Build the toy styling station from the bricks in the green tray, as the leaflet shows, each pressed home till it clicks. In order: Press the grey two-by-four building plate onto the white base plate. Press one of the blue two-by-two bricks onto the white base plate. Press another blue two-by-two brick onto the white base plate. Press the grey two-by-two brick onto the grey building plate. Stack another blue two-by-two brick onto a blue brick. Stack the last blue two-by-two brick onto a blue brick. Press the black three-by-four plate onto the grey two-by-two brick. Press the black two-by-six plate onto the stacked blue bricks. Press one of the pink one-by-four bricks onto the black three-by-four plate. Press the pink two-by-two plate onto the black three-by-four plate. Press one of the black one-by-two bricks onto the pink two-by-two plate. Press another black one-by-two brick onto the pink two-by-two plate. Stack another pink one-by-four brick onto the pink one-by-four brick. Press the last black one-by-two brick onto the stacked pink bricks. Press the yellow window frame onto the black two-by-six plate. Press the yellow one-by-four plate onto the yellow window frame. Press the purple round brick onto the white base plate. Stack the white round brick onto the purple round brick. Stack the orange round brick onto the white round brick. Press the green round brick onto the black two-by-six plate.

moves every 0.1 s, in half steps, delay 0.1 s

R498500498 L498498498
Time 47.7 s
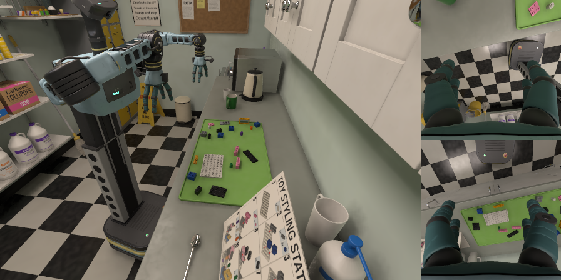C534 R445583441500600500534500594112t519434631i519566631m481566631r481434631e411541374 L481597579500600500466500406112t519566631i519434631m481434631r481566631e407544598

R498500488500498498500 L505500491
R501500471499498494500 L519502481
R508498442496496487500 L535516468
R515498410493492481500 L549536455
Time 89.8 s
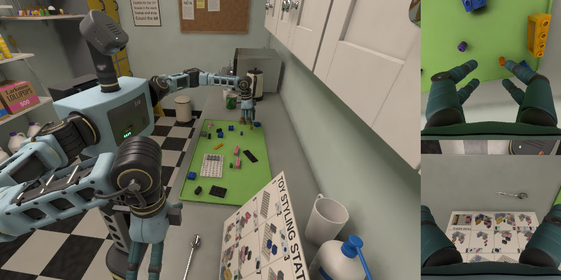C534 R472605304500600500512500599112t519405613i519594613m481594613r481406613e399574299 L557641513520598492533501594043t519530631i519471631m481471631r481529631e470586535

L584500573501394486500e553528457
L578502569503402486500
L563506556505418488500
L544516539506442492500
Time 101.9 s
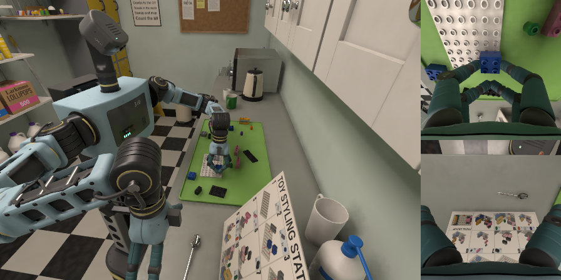C534 R472605304500600500512500599112t519405613i519594613m481594613r481406613e399574299 L507649413498598483600500490025t519519630i519478631m481494625r481505626e494610497

L500502504500500502500
L500506504500500506500
L500508504
L500508502
L498506500
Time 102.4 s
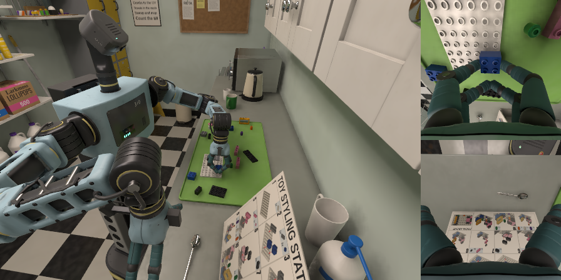C534 R472605304500600500512500599112t519405613i519594613m481594613r481406613e399574299 L507650414495598482599503490025t519519630i519478631m481494625r481505626e493610497

L498506500
L498508502
L498510504
L498512504
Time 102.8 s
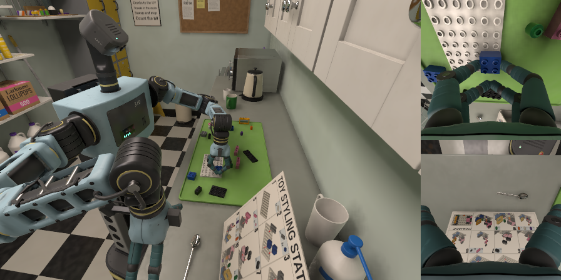C534 R472605304500600500512500599112t519405613i519594613m481594613r481406613e399574299 L507651413495598482599503490025t519519630i519478631m481494625r481505626e493610497

L498516504
L498516504
Lt500479492i500535482r500486492
hold
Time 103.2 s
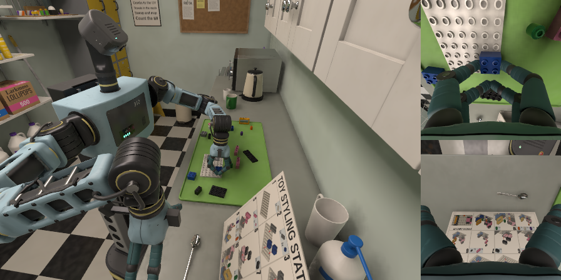C534 R472605304500600500512500599112t519405613i519594613m481594613r481406613e399574299 L507652413496598483599503490025t518519630i519478631m481494625r481505626e493611497

hold
L500506504t500489496i500519493m500507496r500493496
L500502504t500499500i500499500m500501500r500500501
Lt500502500i500498500m500498500r500502500
L498500504t500504500i500496500m500496500r500504500
L498498502t500510500i500492500m500486502r500515502
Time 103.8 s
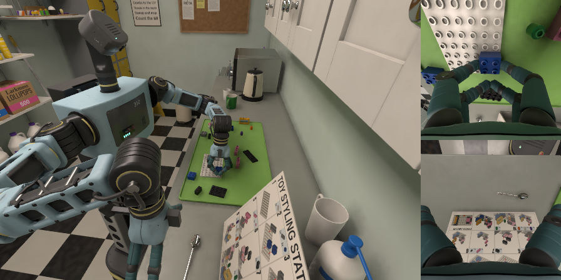C534 R472605304500600500512500599112t519405613i519594613m481594613r481406613e399574299 L507652413496598483599503490029t518521631i519476631m481493626r481506627e493611497

L498490502t500511501i500491500m500483504r500518504
L498470502t500505500i500496500m500484504r500517504
L499450512500504500500t500501500m500488503r500512503
L509446553500522500500
